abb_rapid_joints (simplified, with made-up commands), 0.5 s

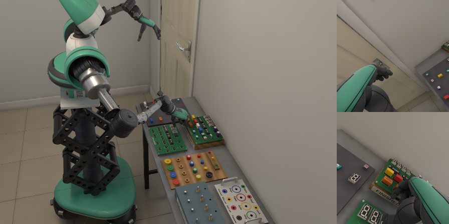R joints 41 59 -66 112 24 -54 65, 478 -198 49, 4 6 -100, 100 2 4, 22, tips 17 20 126, 15 71 125, 7 43 74, -10 40 66, -22 39 59. L joints 84 68 -50 134 75 -98 59, 399 201 391, 0 0 -100, -100 0 0, 96, tips 15 12 123, 21 -106 124, 4 -106 125, -13 -107 122, -28 -104 102. Torso joints 299. Base. Camera 29 -1479 1119, 23 77 -59, 96 -27 2
T_ROB_R: MoveAbsJ [41.0,59.0,-65.7,112.1,23.8,-53.9,65.1], v10, fine, tool0;
T_ROB_R: g_MoveTo 22.2;
T_ROB_R: Set_thumb [17.1,19.8,125.5];
T_ROB_R: Set_index [15.3,70.8,125.3];
T_ROB_R: Set_middle [6.6,43.3,74.2];
T_ROB_R: Set_ring [-9.9,40.2,65.8];
T_ROB_R: Set_little [-21.6,39.1,59.1];
T_ROB_L: MoveAbsJ [83.6,67.5,-50.2,134.0,74.5,-97.6,59.4], v10, fine, tool0;
T_ROB_L: g_MoveTo 96.0;
T_ROB_L: Set_thumb [15.1,12.0,123.1];
T_ROB_L: Set_index [21.1,-105.7,124.2];
T_ROB_L: Set_middle [4.0,-106.2,125.3];
T_ROB_L: Set_ring [-12.5,-106.9,121.6];
T_ROB_L: Set_little [-28.1,-104.4,102.2];
Set_torso [299.1];
Set_base [0.0,0.0,0.0];

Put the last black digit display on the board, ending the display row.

T_ROB_R: MoveAbsJ [46.9,43.2,-68.3,106.4,21.7,-66.1,65.3], v200, fine, tool0;
T_ROB_R: g_MoveTo 20.8;
T_ROB_R: Set_thumb [15.8,21.5,124.9];
T_ROB_R: Set_index [15.3,71.8,125.3];
T_ROB_R: Set_middle [6.6,43.3,74.4];
T_ROB_R: Set_ring [-9.9,40.0,65.7];
T_ROB_R: Set_little [-20.9,39.1,58.2];
T_ROB_L: MoveAbsJ [83.6,67.6,-50.2,134.1,74.5,-97.6,59.5], v10, fine, tool0;
Set_base [-0.2,-0.2,0.0];
